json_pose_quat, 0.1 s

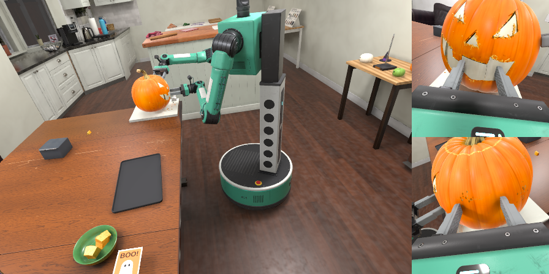R 704 82 973, -17 89 -42, 98 18 -1, 70. L 556 144 906, 81 59 1, 59 -81 4, 55. Base. Camera -406 1409 1489, 42 -73 -54, -89 -43 -12
{"right": {"position": [0.704, 0.082, 0.973], "rotation": [0.415, -0.541, -0.647, -0.342], "gripper": 0.070}, "left": {"position": [0.556, 0.144, 0.906], "rotation": [0.208, -0.663, -0.231, -0.680], "gripper": 0.055}, "base": [0.000, 0.000, 0.000]}

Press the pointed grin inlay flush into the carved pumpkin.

{"right": {"position": [0.706, 0.069, 0.979], "rotation": [0.415, -0.541, -0.646, -0.342], "gripper": 0.080}, "left": {"position": [0.541, 0.134, 0.906], "rotation": [0.207, -0.664, -0.230, -0.681], "gripper": 0.080}, "base": [0.000, 0.000, 0.001]}
